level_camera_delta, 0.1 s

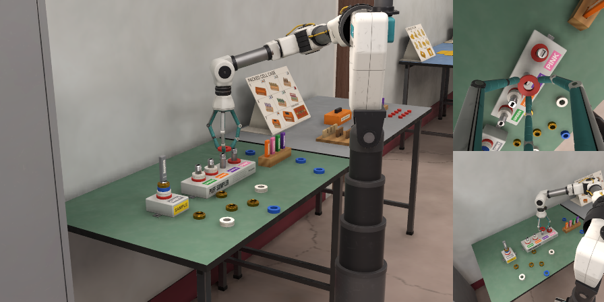R -19 666 2262, 0 100 0, 83 0 -55, 46, tips 0 -29 199, 26 15 199, -25 15 199. Base. Camera 795, 0 29 96, 100 2 0

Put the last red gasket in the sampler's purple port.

R492501502501500501485t500510498i486493496m513493497 B500500500
